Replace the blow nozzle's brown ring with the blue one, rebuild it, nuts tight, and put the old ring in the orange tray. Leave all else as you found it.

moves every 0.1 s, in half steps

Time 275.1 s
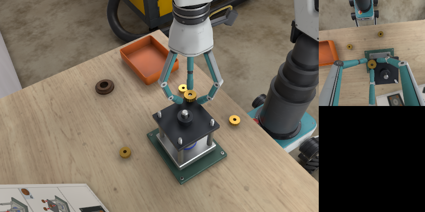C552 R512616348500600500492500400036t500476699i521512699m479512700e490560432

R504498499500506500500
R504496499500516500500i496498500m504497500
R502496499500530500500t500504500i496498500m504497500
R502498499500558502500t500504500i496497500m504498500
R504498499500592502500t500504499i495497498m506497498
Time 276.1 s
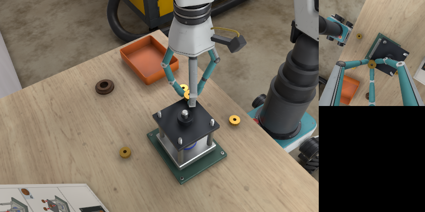C552 R512616347500600500409500458022t500483699i515509699m485509699e491558432

R502498499500646500500
R502496499500646500500
R502498499500646500500
R502498500500644500500e502482507
R502498500500644500500
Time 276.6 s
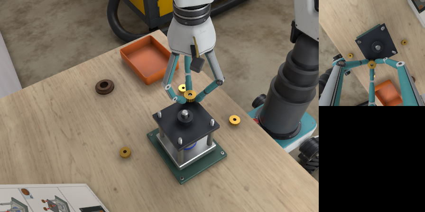C552 R512616347500600500416500555022t500483699i515509699m485509699e491555433

R502496500500644500500
R502498499500644500500
R502498499500646500500
R504498499502646500500
R504496499502646500500e505480505
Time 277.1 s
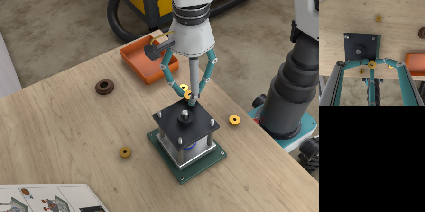C552 R512616347501600500503500600022t500483699i515509699m485509699e492552434

R502498500500644500500
R502496500500644502500
R502496500500644500500
R504498499500644500500
R504498501500646500500t500510497m513490494
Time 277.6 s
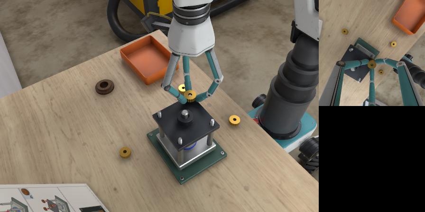C552 R512616347500600500586500551022t500483699i515509699m485509699e493547435

R504498499502646500500e510472502
R504498499502646500500
R502496499500644500500
R502496500500644500500
R502496500500644500500
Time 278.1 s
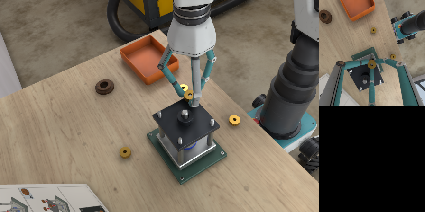C552 R512616347500600500589500454022t500482699i515509699m485509699e495541435

R502498499500644500500e514468501
R502496499500620500500
R504496499500578500500
hold
hold
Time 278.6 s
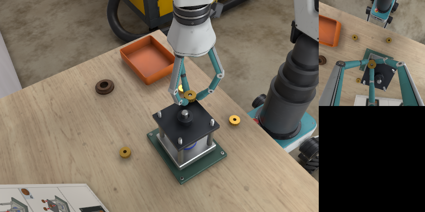C552 R512616347500600500535500406022t500482699i515509699m485509699e498536435

hold
hold
R502496500500494500500t500508498i490495497m509493497
R502496500500482500500t500503499i497498499m503498499
R502498500500440500500t500499500i501500500m499500500
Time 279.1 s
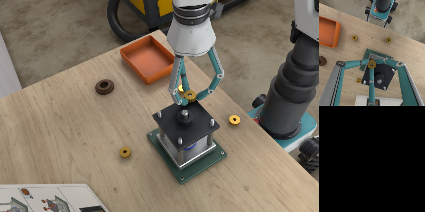C552 R512616347500600500537500407023t500482699i515509699m484509699e497536435

R502498499500396502500i501500500m499501500
R502498499500364502500t500498500i502500500m499501500
R502498499500350502500t500498500i502501500m499502500
R502498499500344500500t500497500i503501500m498502500
R504498501500342500500m497502500
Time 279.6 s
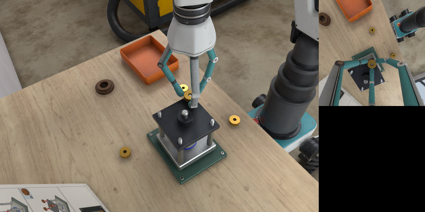C552 R512616347500600499595500468030t500479699i518511699m482510699e495542435

R502498500500340500500t500498500i502501500
R504498501500340500500t500498500e490528498
R502498500500340502500i501501500
R504498499500340502500
R504498499500340502500
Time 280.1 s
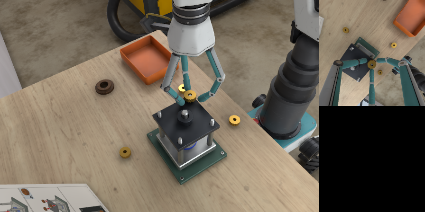C552 R512616347500600500570500572035t500476699i521512699m480512699e493548434

R504498499500340500500
R502498499500342500500e494522499
R502498500500342500500
R502498499500340500500
R502500499500340500500
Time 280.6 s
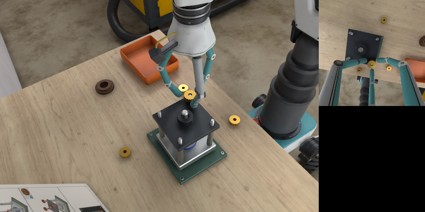C552 R512616348500600500466500594035t500476699i521512699m480512699e492553433

R502498499500340500500
R502498499500340500500
R504498501500340500500
R504498501500340500500
R502498499500342500500e496516499
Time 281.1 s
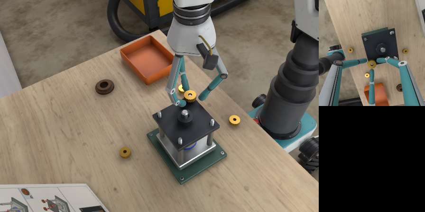C552 R512616348500600500401500511035t500476699i521512699m480512699e491557432

R502498499500342500500
R502498499500340500500
R504498499500340500500
R504498501500340500500
R504498501500348500500e498512501
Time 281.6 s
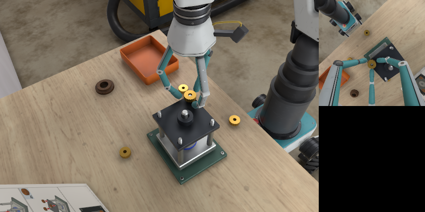C552 R512616347500600500447500415035t500476699i521512699m480512699e490560432

R502498500500390500500
R502498499500438500500
hold
hold
hold
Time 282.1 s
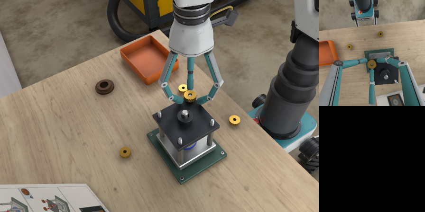C552 R512616347500600500492500400035t500476699i521512699m480512699e490561432

hold
R502498499500504500500t500504500i496497500m504498500
R502498499500510500500t500509500
R504498501500524500500t500504500i496498500m504498500
R504498501500542500500t500504500i496498500m504498500
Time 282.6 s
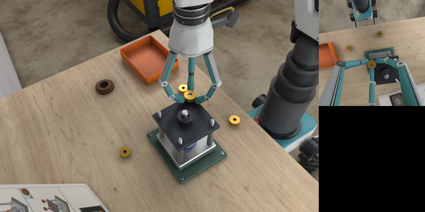C552 R512616348500600500485500401026t500481699i517510699m483510700e490561432

R504498499500574502500i496498499m504498499
R502498499500606502500t500509497i488494496m511493496
R502498499500628500500t500515495i481490492m518488492
R502498499500638500500t500516494i480489492m519487492
R502498499500644500500i480490492e501486504
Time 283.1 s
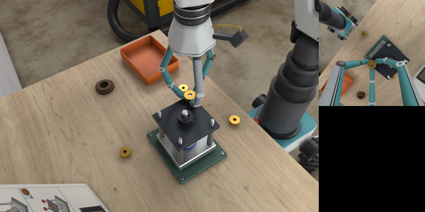C552 R512616348500600500420500440022t500483699i515508699m485509699e491560432

R502496499500644500500
R502496500500646500500m518487492
R502496500500644500500
R502496500500646500500
R502498500500644500500
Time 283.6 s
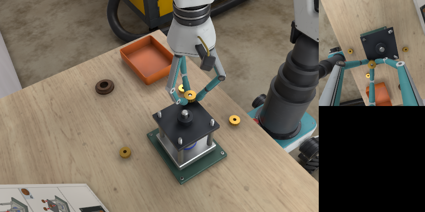C552 R512616347500600500407500537022t500483698i515508699m485509699e491557433

R502496500500644500500e503482503
R504496501500644500500
R504496501502646500500
R504498501500646500500
R504496501500646500500
